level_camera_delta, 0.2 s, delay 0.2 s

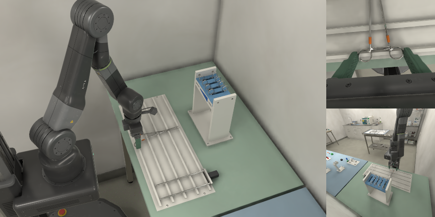R -132 1120 919, 0 100 0, 33 0 -94, 88. Base. Camera 1142, -1 72 70, 100 1 0

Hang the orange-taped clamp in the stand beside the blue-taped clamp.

R507460503500500500499 B500500500
